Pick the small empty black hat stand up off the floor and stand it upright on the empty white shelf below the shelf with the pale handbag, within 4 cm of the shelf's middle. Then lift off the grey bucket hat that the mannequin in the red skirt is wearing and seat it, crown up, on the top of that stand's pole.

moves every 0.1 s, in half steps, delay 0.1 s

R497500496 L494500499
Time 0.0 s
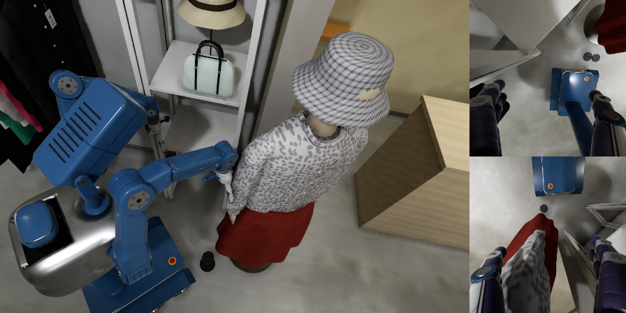C556 R509747378500600500442500582126t500425646i512574647m488574647e441671328 L428781456499600499558500418126t500575645i512426647m488426647e360678431

R490512490500500502500
R482536479501502508500
R473558466504504511500
R468574457505504515500
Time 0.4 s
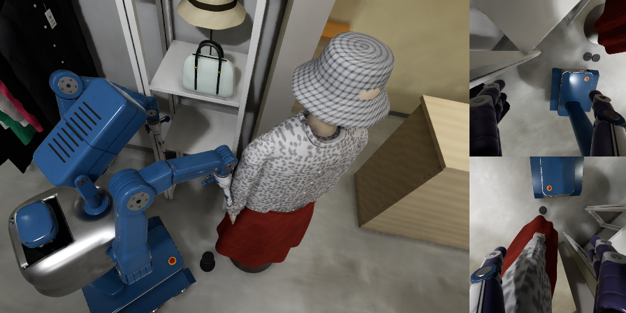C556 R507752375497600501443497582126t500425646i512574647m488574647e441671328 L428781456498600499558500418126t500575645i512426647m488426647e361678431

R463582454505504517500
R461586454505506517500 L494498499
R459590455505506517500
R461590454504504520500
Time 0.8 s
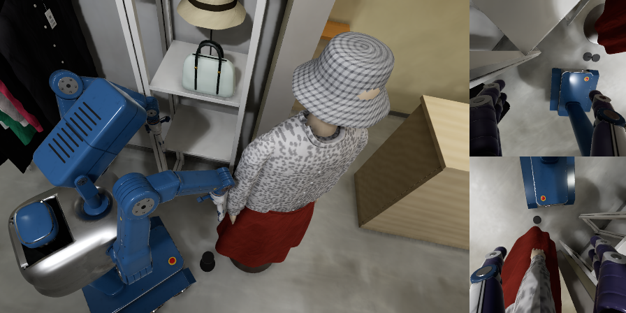C556 R500769366485599505447487584126t500425646i512574647m488574647e445670324 L428781456498600499558500418126t500575645i512426647m488426647e361678431

R464592458504502520500
R466596462506502521500
R469596463508502521500
R471596463508504521500
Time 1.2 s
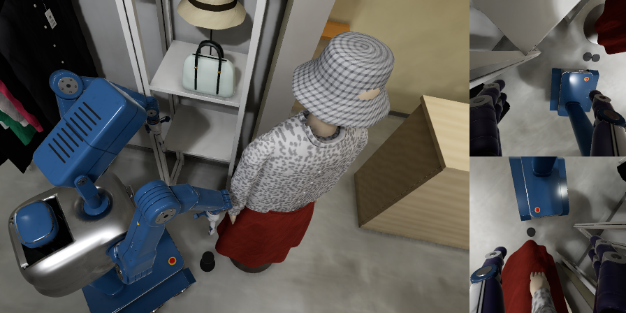C556 R493789358470595510452476584126t500425646i512574647m488574647e459672320 L428781456498600499558500418126t500575645i512426647m488426647e361678431

R477552464506504523500
R486480468503502526500
R499424474501502526500
R512400479499502527500
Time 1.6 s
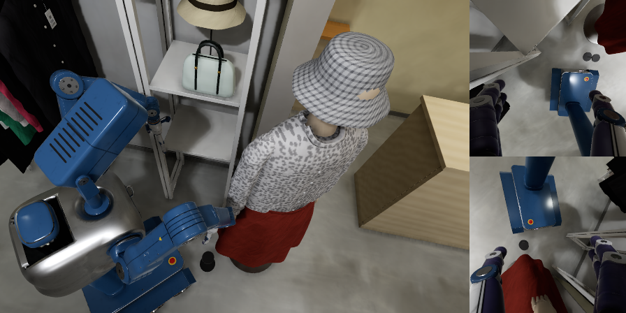C556 R489795352453587514459464584126t500425646i512574647m488574647e478678309 L428781456498600499558500418126t500575645i512426647m488426647e361678431

R521400484497502525500
R524404485494502523500
R521412484495502519500
R517420485497502517500
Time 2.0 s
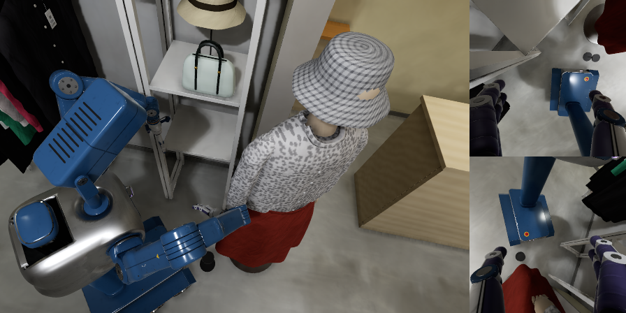C556 R493775349440579514467459585126t500425646i512574647m488574647e479677295 L428781456498600499558500418126t500575645i512426647m488426647e361678431

R515428483497502515500
R513438483496502513500
R508456488498502509500
R503476493499500504500
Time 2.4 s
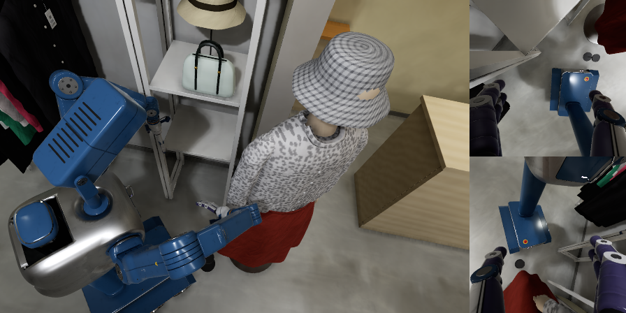C556 R496762346433573514472458586126t500425646i512574647m488574647e479678290 L428781456498600499558500418126t500575645i512426647m488426647e361678431

R497492496
hold
hold
hold
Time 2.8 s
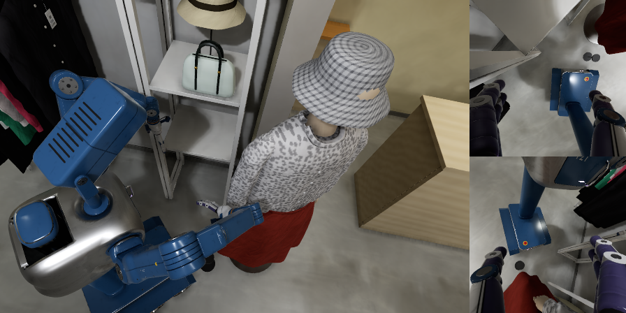C556 R496761346432572513473458586126t500425646i512574647m488574647e479678289 L428781456498600499558500418126t500575645i512426647m488426647e361678431

hold
R497496494
hold
R495496495
hold
R497498496
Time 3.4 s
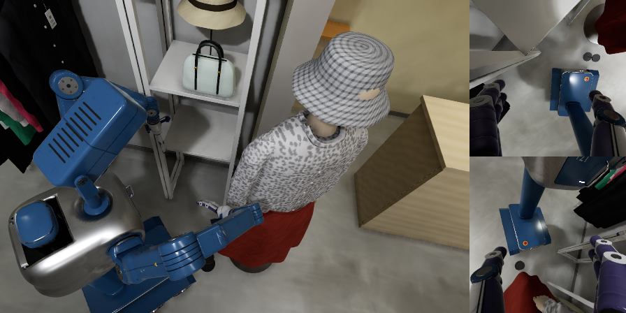C556 R496760346432572513472458586126t500425646i512574647m488574647e479677289 L428781456498600499558500418126t500575645i512426647m488426647e361678431

L495504497t500494500i500507500m500507500
L503522483500506492500t500488500i500512500m500512500
L513544471499512484500t500488500i500511500m500511500
L522560463498516478500t500490500i500511500m500511500
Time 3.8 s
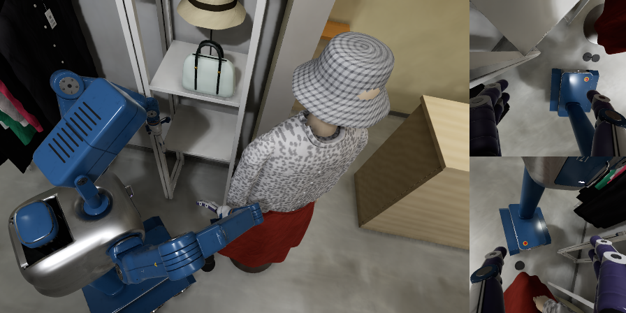C556 R496760346432572513472458586126t500425646i512574647m488574647e479677289 L429783455500600499556499417119t500569646i512433647m488433647e362678431

L526564463500516478500t500493500i500511500m500511500
L524560465500516478500t500495500i500511500m500511500
L520554468498514480500t500495500i500511500m500511500
L516548468498514480500t500494500i500511500m500511500
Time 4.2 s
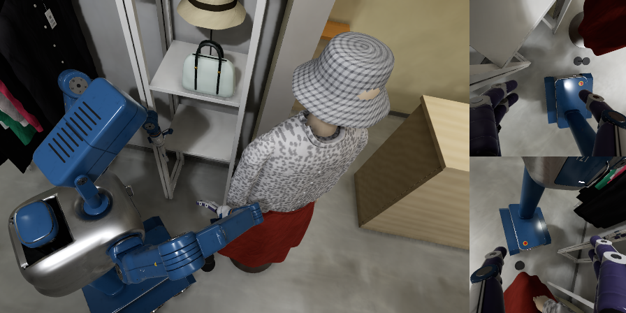C556 R496760346432572513472458586126t500425646i512574647m488574647e479677289 L436796447515599498546491411094t500558646i512447647m488447647e368679434

L511542471499512482500t500492500i500511500m500511500
L501524484498508488500t500492500i500511500m500511500
Lt500491500i500512500m500512500
Lt500491500i500511500m500511500
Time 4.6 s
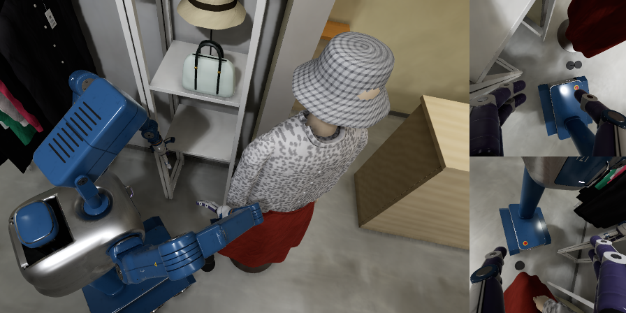C556 R496760346432572513472458586126t500425646i512574647m488574647e479677289 L441804442525597495537486408073t500550646i512459647m488459647e375681436

Lt500491500i500505500m500505500
L486500501t500491500i500504500m500504500
Lt500489500
Lt500494499i500507499m500507499
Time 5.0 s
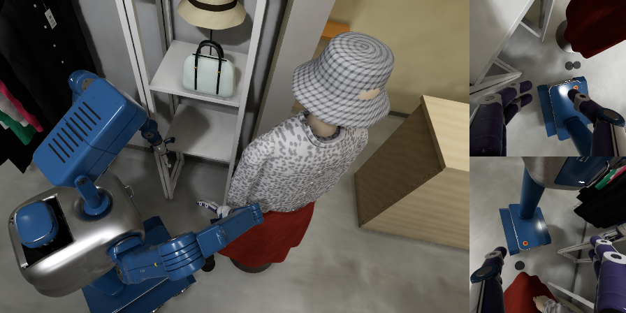C556 R496760346432572513472458586126t500425646i512574647m488574647e479677289 L441804442526597494536485408054t500539646i512468647m488468647e375681437

L489506506502500498500t500495500i500501500m500501500
L499516514505502495500t500498500i500499500m500499500
L515532524510508490500
L529548527514512485500
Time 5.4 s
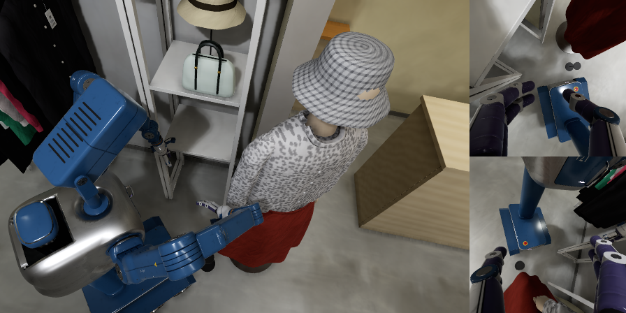C556 R496760346432572513472458586126t500425646i512574647m488574647e479677289 L442805443527596495536485408043t500532646i512471647m488471647e377682437

L539564521512518479500
L550574507511524470500
L563580486509528462500
L563584458502534459500
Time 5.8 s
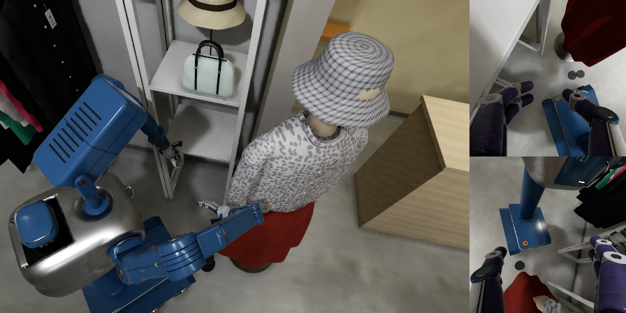C556 R496760346432572514473458586126t500425646i512574647m488574647e479677289 L454816447539592498522489403044t500531646i512470647m488470647e394688440

L559582424492538459500
L546576400481540463500
L528564387473538466500
L511552384470534469500
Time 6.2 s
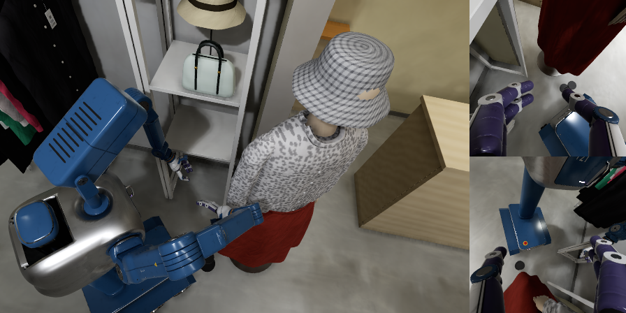C556 R496760346432572514472458586126t500425646i512574647m488574647e479677289 L468833434559579483494483402044t500531646i512470647m488470647e416706442

L499536396469528475500
L490524416474522482500
L490512447484514489500
L493504475491506494500
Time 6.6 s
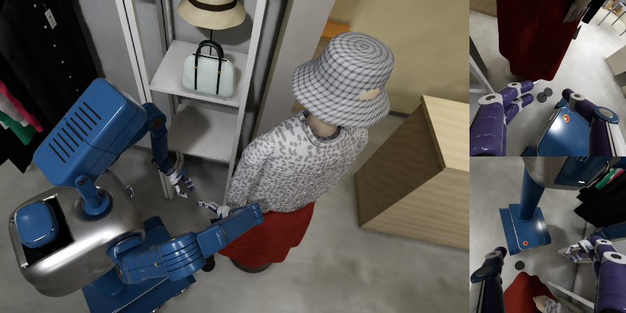C556 R496760346432572513472458586126t500425646i512574647m488574647e479677289 L469841413565562456470467410044t500531646i512470647m488470647e428723440

hold
L497498496
hold
hold
hold
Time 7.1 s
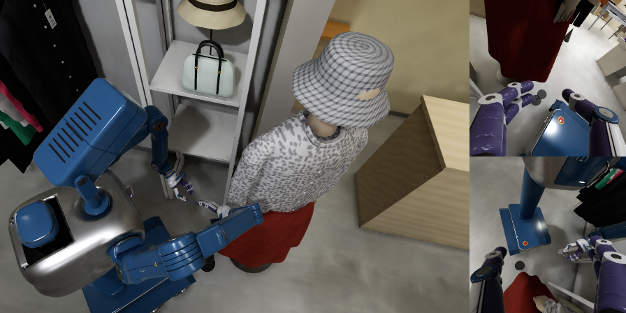C556 R496760346432572513472458586126t500425646i512574647m488574647e479677289 L469842410565559452467465412044t500531646i512470647m488470647e429726440

hold
L495498497
hold
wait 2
L509512484499506492500
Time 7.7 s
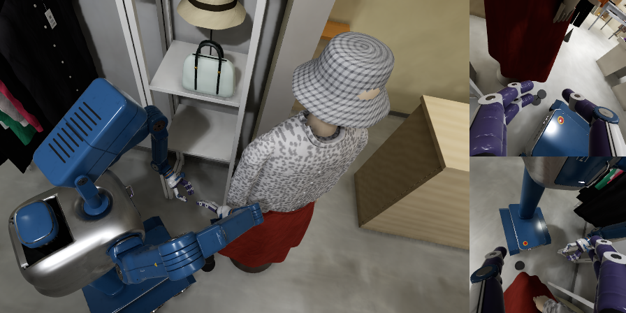C556 R496760346432572513472458586126t500425646i512574647m488574647e479677289 L469842410565559452467465412044t500531646i512470647m488470647e429726440

L521528470495514485500
L527538460492518479500
L530540456492518477500
L532542451491520473500
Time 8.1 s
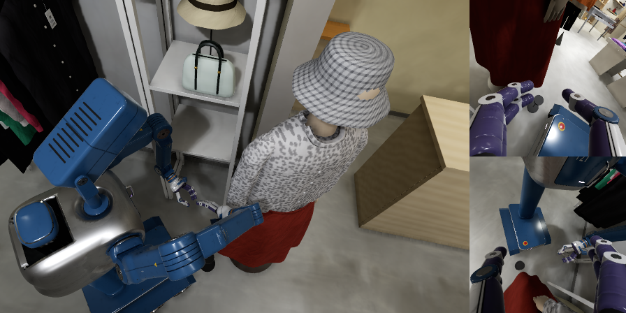C556 R496760346432572514472458586126t500425646i512574647m488574647e479677289 L474847404566549443455466418044t500531646i512470647m488470647e433735438

L531542449491520471500
L530544445491520471500
L530540445491518473500
L528536446491518473500
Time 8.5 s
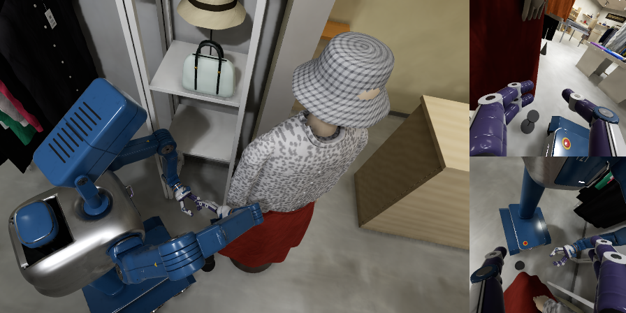C556 R496760346432572513472458586126t500425646i512574647m488574647e479677289 L481856393565533431437471428044t500531646i512470647m488470647e438753432

L525532449491516475500
L522528453494512477500
L518526456496510478500
L515520459496510480500
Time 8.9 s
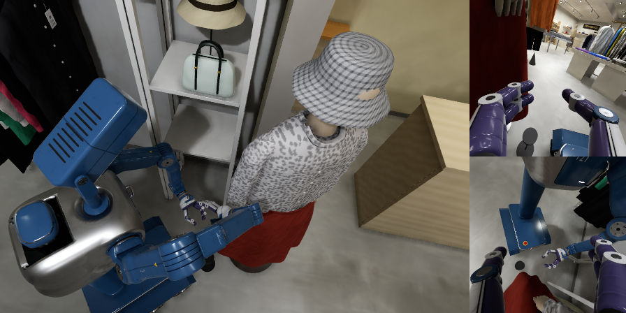C556 R496760346432572513472458586126t500425646i512574647m488574647e479677289 L486863383561517422425479437044t500531646i512470647m488470647e438770425

L512516465497508482500
L506506477
L500500490
hold
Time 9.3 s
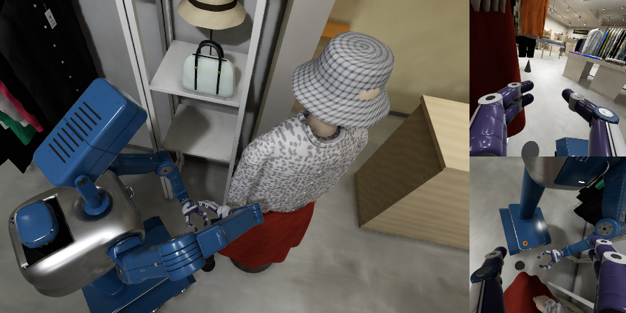C556 R496760346432572513472458586126t500425646i512574647m488574647e479677289 L489866377558510419420485441044t500531646i512470647m488470647e436780419

hold
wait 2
L498496500
hold
hold
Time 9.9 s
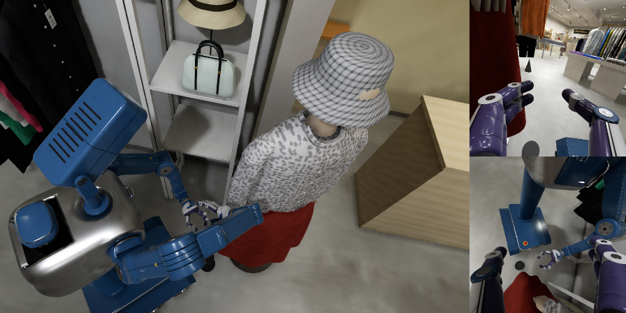C556 R496760346432572513472458586126t500425646i512574647m488574647e479677289 L489866377558510419421485441044t500531646i512470647m488470647e436780419

hold
R497500496 L498498498
R497504496e523518538 L498502498e489528498
R497510496e523526536 L498510498e489536498
R497518496e523534536 L498518498e489542498
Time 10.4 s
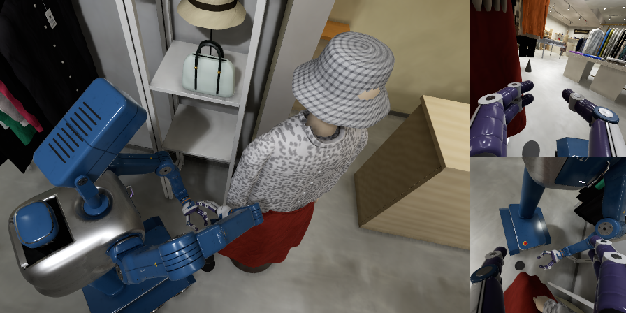C556 R496761346432572513472458586126t500425646i512574647m488574647e479678289 L489866377558510419421485441044t500531646i512470647m488470647e436780419

R497524496e523540536 L498524498e489548498
R497530496e523546538 L497528496e491552498
R497538496e523554538 L495536497e489560498
R499544496e525558538 L498542498e489566498
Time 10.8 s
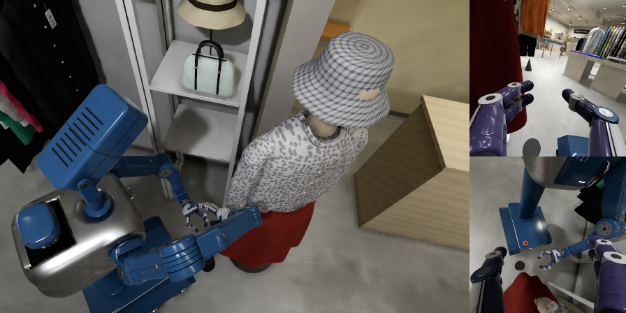C556 R496766346432572514473458586126t500425646i512574647m488574647e479683289 L489872377558510419421485441044t500531646i512470647m488470647e436786419

R499550496e527560538 L498548498e485574497
R497550496e527558538 L498548498e485572497
R497546496e525556538 L496544499e487570496
R497540496e523554536 L496538499e489564498
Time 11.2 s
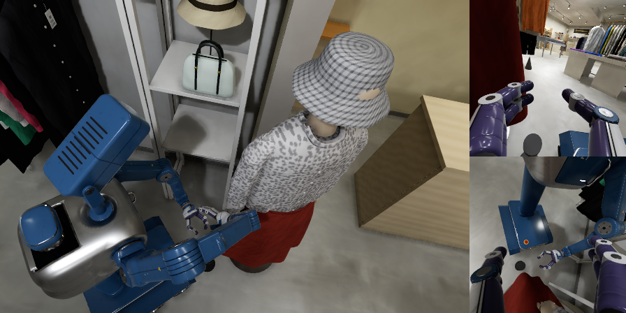C556 R496777346432572514473458586126t500425646i512574647m488574647e480693289 L489882377558510419421485441044t500531646i512470647m488470647e436797419

R497538496e521552537 L498536498e489560498
R497540496e521554537 L500538498e489562496
R497540496e521554537 L497540496e489564496
R498540498e521554537 L497538496e491562498
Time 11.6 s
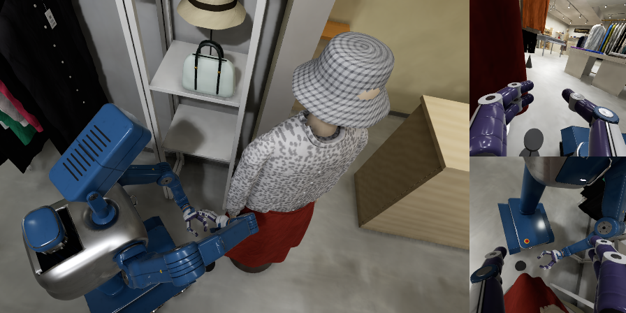C556 R496786346432572514473458586126t500425646i512574647m488574647e480701289 L489891377558510419421485441044t500531646i512470647m488470647e435806419

R498540498e521554537 L498538498e489562498
R497540496e521554535 L498536498e489560498
R497538496e520554533 L498536498e489560498
R497538496e520554533 L498536498e491560498
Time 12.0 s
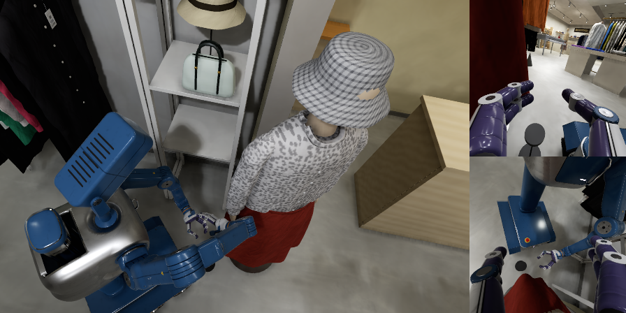C556 R496794346432572513473458586126t500425646i512574647m488574647e480710290 L489900377558510419421485441044t500531646i512470647m488470647e435815419

R497538496e520554533 L498536498e491560498
R497538496e520554533 L498536498e491560498
R497542496e523556534 L498540498e489564496
R500540498e521554535 L498538498e491560498
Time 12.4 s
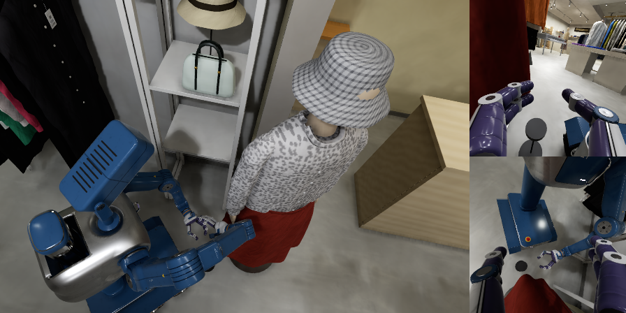C556 R496803346432572514473458586126t500425646i512574647m488574647e480719290 L489908377558510419421485441044t500531646i512470647m488470647e435823419

R498542498e521556535 L498540498e489564498
R497542496e520556533 L498540498e489562498
R497540496e520556531 L498540498e489562498
R497542496e522556530 L498540498e489564498
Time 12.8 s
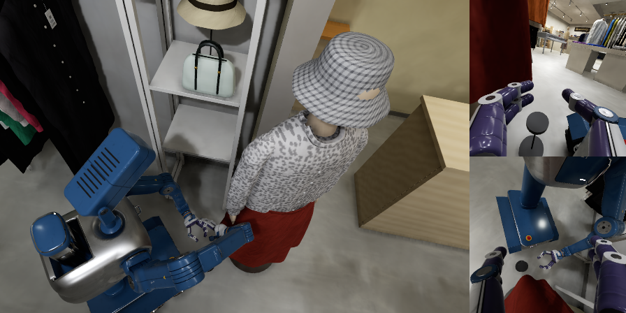C556 R496812346432572513473458586126t500425646i512574647m488574647e480728290 L489918377558510419421485441044t500531646i512470647m488470647e435832419

R498542498e520556533 L498540498e489564498
R498542498e520556533 L498540498e491562498
R499542496e520556531 L498540498e491562498
R497540496e520556529 L498538498e491560498
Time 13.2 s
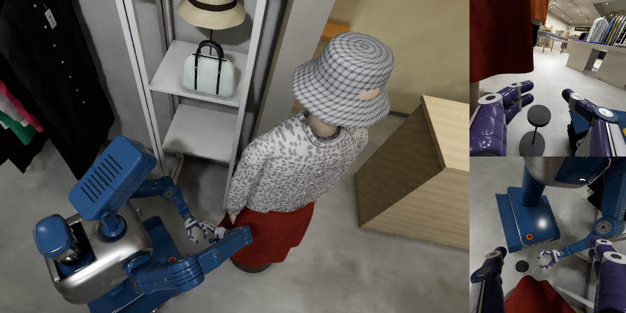C556 R496821346432572514473458586126t500425646i512574647m488574647e480737290 L489927377558510419421485441044t500531646i512470647m488470647e435841419

R497542496e520556531 L498540498e491562498
R498542498e520556531 L498540498e489564498
R498544498e520556531 L498542498e489566496
R498542498e520554531 L498540498e489562498
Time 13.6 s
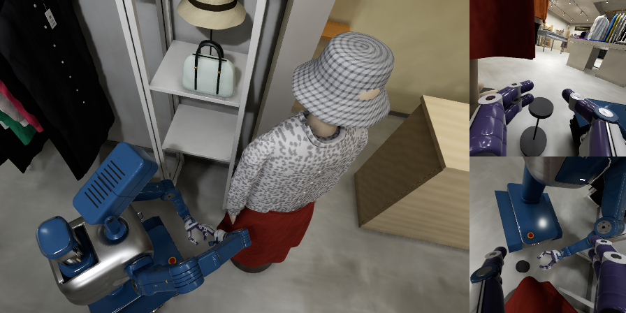C556 R496830346432572514473458586126t500425646i512574647m488574647e480746290 L489936377558510419421485441044t500531646i512470647m488470647e435850419

R497542496e520554529 L498540498e491562498
R499542496e520554529 L498540498e489562498
R500540498e520554529 L498538498e491562498
R498538498e518552529 L498536498e491558498
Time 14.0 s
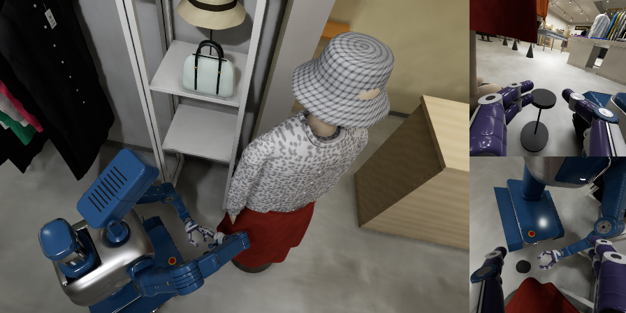C556 R496839345432572514473458586126t500425646i512574647m488574647e480755290 L489945377558510419421485441044t500531646i512470647m488470647e435860419

R498538498e517552527 L498536500e491558498
R497540496e519554527 L500538498e491560498
R498540498e519554527 L500538498e491560498
R498540498e519554527 L498538498e491560498
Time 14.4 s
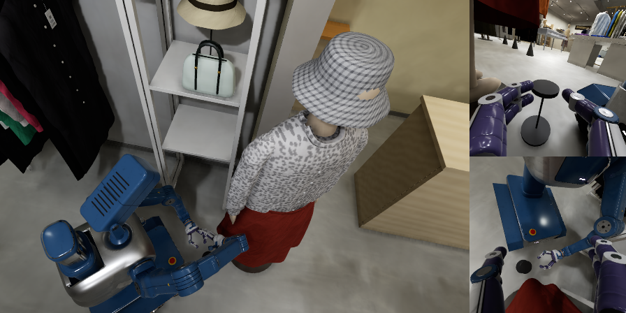C556 R496848346432572514473458586126t500425646i512574647m488574647e480764290 L489953377558510419421485441044t500531646i512470647m488470647e435868419

R498538498e517552527 L498536500e491558498
R497534496e515552526 L498532498e494552499
R500526498e513546524 L498524498e498544500
R500518498e515538526 L498518498e496538499
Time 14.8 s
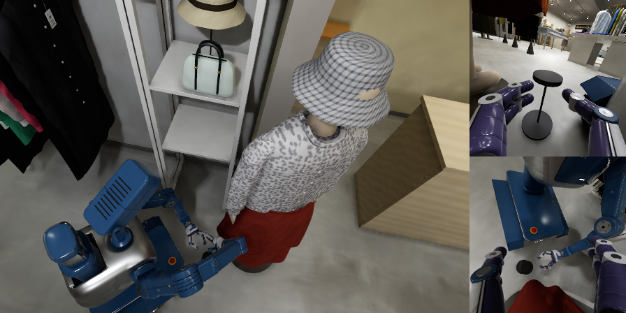C556 R496856346432572514473458586126t500425646i512574647m488574647e480772290 L489961377558510419421485441044t500531646i512470647m488470647e436876419

R498510498e517524525 L498510498e491530498
hold
hold
hold
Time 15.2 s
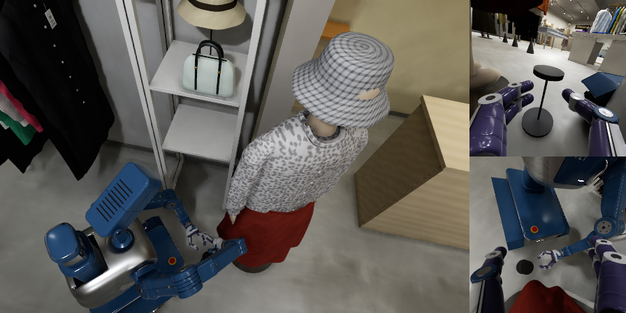C556 R496859346432572514473458586126t500425646i512574647m488574647e479776290 L489964377558510419421485441044t500531646i512470647m488470647e436879420

L505516493t500496499i500502499m500502499
L511534484t500486497i500510498m500510498
L520536466498500500500t500495498i500504499m500504499
L530526452t500486496i500512498m500512498
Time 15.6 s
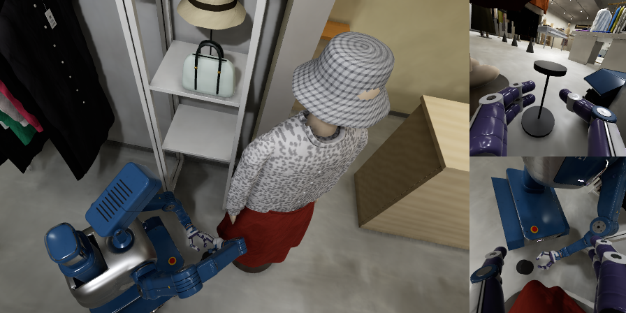C556 R496859346432572514473458586126t500425646i512574647m488574647e479776290 L491969375558510419421485441032t500524644i512475646m488475646e434883418

L536510442t500504501i500499501m500499501
L536494442502500498500t500505502
L534488445
L530492452t500498502i500504501m500504501
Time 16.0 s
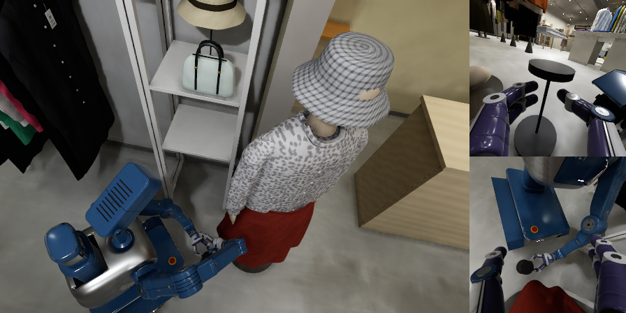C556 R496859346432572514473458586126t500425646i512574647m488574647e479776290 L498971364557509419420485442031t500525645i512476646m488476646e433890409

L525494459t500496500i500504500m500504500
L518494466t500495500i500505500m500505500
L508494480t500494500i500505500m500505500
Li500505500m500505500
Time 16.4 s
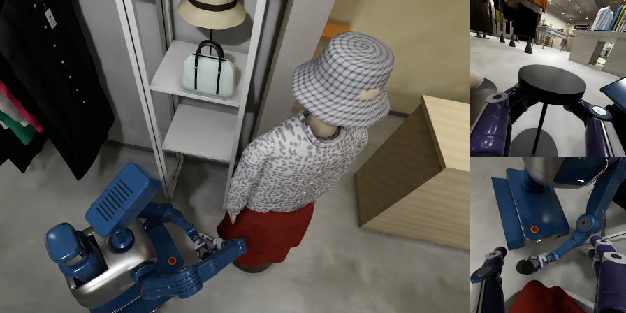C556 R496859346432572514473458586126t500425646i512574647m488574647e479776290 L504971356557509419420485442024t500521645i512480647m488480647e433892403

Lt500495500i500505500m500505500
Lt500495500i500505500m500505500
Lt500495500i500505500m500505500
Lt500495500i500505500m500505500
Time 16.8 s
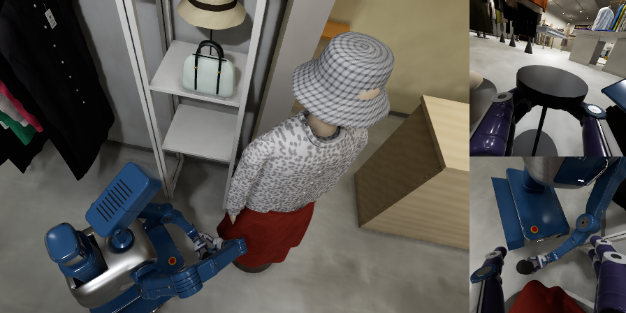C556 R496859346432572514473458586126t500425646i512574647m488574647e479776290 L504971355558509419420485442012t500515646i512486647m488486647e433893402

Lt500495500i500505500m500505500
Lt500495500i500505500m500505500
L498486498t500495500i500505500m500505500
L498474498t500498499i500502499m500502499
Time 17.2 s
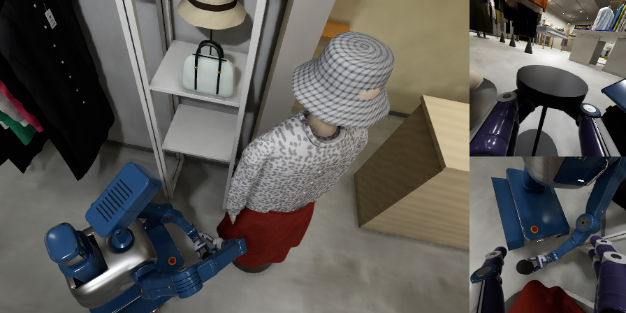C556 R496859346432572514473458586126t500425646i512574647m488574647e479776290 L504971355558509419420485442000t500509646i512492647m488492647e433893402

L496458503498502500500t500489495i500509496m500509496
L496448509495504497500t500479488i500517492m500517492
L494448534497504496500t500471481i500524487m500523487
L490460565
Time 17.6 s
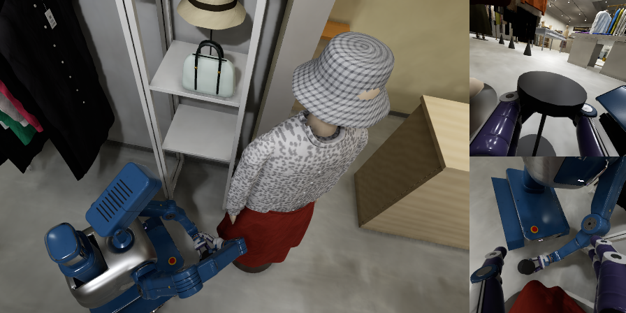C556 R496859346432572514473458586126t500425646i512574647m488574647e479776290 L504964357557507418419485443000t500502643i512497645m488497645e438885405

L486474590502492502500m500520488
L484488597503482504500i500521488m500520488
L479494595502472502500m500519489
L473496595500464500500
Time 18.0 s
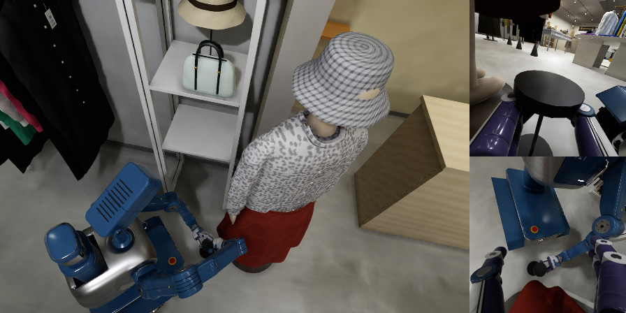C556 R496859346432572514473458586126t500425646i512574647m488574647e479776290 L501960376563510423425485436000t500498642i512499644m488499644e439877414

L470494589500462500500
L468494587500462500500
L468492579502464500500
L471492571502466500500
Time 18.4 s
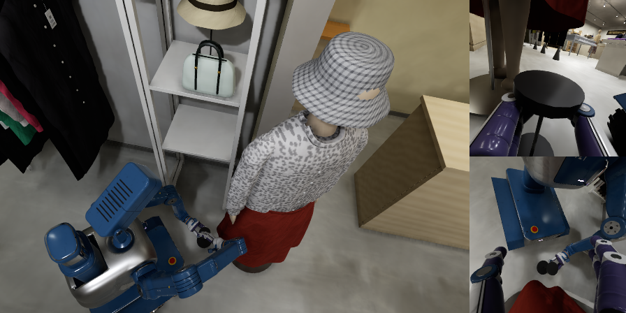C556 R496859346432572514473458586126t500425646i512574647m488574647e479776290 L496960395582510443445485418000t500498642i512499644m488500644e437873423

L473492560500468500500
L475490553500472498500
L478490545499476496500
L482490536499480496500
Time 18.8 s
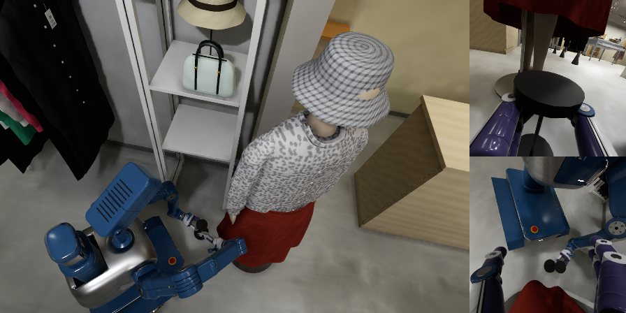C556 R496859346432572513473458586126t500425646i512574647m488574647e479776290 L491958408592509462463485408000t500498642i512499644m488500644e434872429

L486492523500486498500
hold
hold
hold
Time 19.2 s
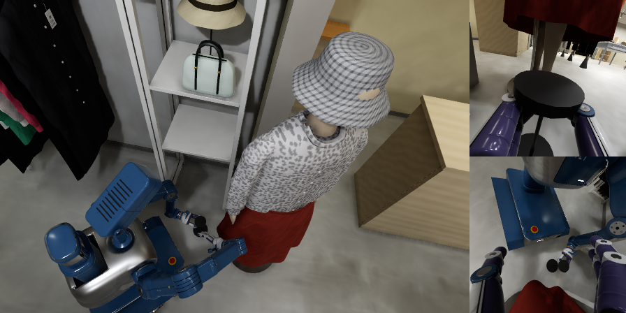C556 R496859346432572514473458586126t500425646i512574647m488574647e479776290 L489958412595508470471485405000t500498642i512499644m488500644e433872431

hold
hold
L500496498
hold
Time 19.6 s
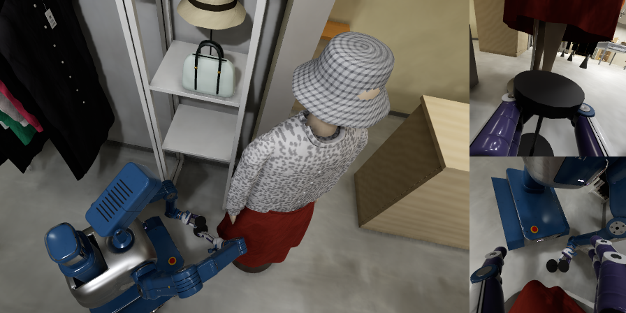C556 R496859346432572514473458586126t500425646i512574647m488574647e479776290 L489958412595508469471485406000t500498642i512499644m488500644e433872431

hold
L500494498
R497492496 L500490498
R497484496e519498525 L500482500e496498499
